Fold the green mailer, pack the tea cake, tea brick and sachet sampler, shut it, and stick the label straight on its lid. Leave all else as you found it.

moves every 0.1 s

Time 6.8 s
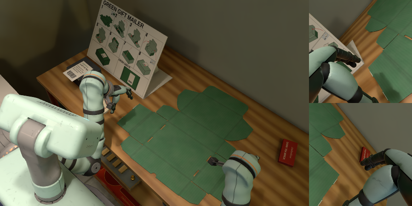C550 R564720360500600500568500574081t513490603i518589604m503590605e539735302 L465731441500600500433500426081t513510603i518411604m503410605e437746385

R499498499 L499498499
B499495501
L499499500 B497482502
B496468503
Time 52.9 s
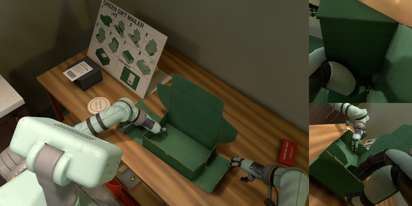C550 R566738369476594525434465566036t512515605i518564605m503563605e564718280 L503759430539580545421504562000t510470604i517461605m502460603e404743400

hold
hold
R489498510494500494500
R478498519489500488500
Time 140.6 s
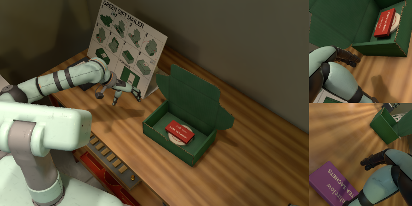C550 R608747329498600501429498570081t513489603i518589604m503590605e567697277 L470733447500600500402500479081t513510603i518411604m504410606e378698420

R499513500500505500500
R500526500500510500500
R500526500500508500500
R499520500
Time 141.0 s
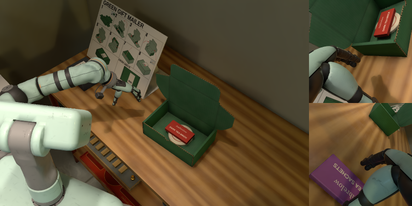C550 R609756330497600501436497577081t513489603i518589604m503590605e565702278 L470733447500600500402500479081t513510603i518411604m504410606e378698420

R498513500500501499500
R499507500
R498502499
R498499499
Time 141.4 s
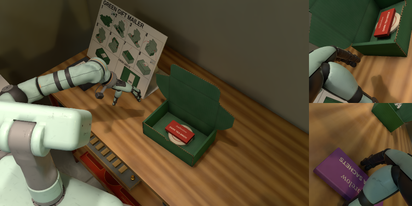C550 R609761330498600501437498577081t513489603i518589604m503590605e564705279 L470733447500600500402500479081t513510603i518411604m504410606e378698420

hold
hold
Rt500505501i500495501m500494500
Rt500511501i500489501m500488500
Rt500512501i500488501m500487500
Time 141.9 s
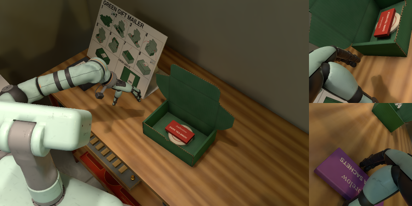C550 R609761330498600501437498577077t513494604i518584605m503584605e564705279 L470733447500600500402500479081t513510603i518411604m504410606e378698420

Rt500513500i500488500m500488500
Rt500512500i500489500m500489500
Rt500508500i500496500m500497500
Rt501519498i500489499m500494499
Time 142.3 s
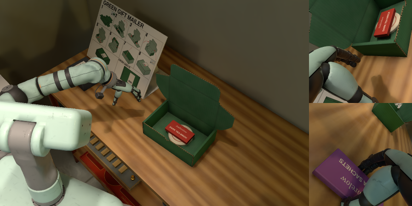C550 R609761330498600501437498577055t513505604i518573605m504573605e564705279 L470733447500600500402500479081t513510603i518411604m504410606e378698420

Rt502530495i499482498m500491499
Rt502532494i499479497m500488498
Rt502532493i499478497m500487498
Rt501530494i500479497
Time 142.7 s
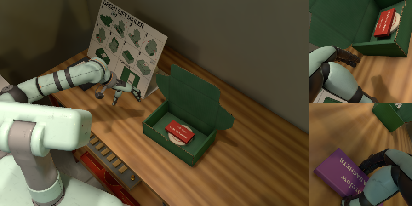C550 R609761330498600501437498577051t513508604i517571605m503572605e564705279 L470733447500600500402500479081t513510603i518411604m504410606e378698420

Rt501528495i500481498m500489499
Rt501525496i500484498m500490499
R499490499t501521497i500486499m500492499
R499477499t501519498i500488499
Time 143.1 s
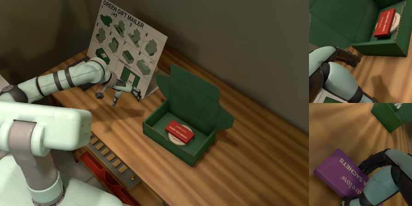C550 R609758330498600501437498577052t513507605i518571605m503572605e565704278 L470733447500600500402500479081t513510603i518411604m504410606e378698420

R498462500t500517498i500489499m501493499
R497448501
R491447507500503500500
R481459516500508501500t501523497i499486499m500491499
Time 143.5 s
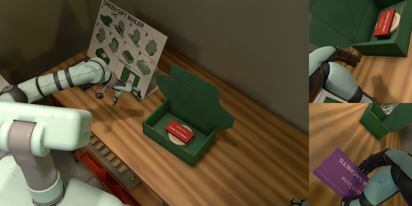C550 R607738332499600501440499580052t513507604i518571605m504572605e566694272 L470733447500600500402500479081t513510603i518411604m504410606e378698420

R471474527500512501500t501525496i499485498
R462488537501516501500i499484498m500490498
R457496543501519501500
R455498544501520501500t502525496i500485498m500491498
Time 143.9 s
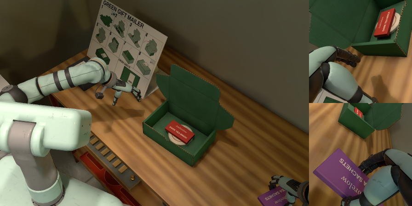C550 R591734349499600500461499592052t513507604i517571605m504571605e565691267 L470733447500600500402500479081t513510603i518411604m504410606e378698420

R454498545501520500500t502524497
R454498545501520500500
R454498545502520500500
R454498545502520500500t501523497i499487499m500492499
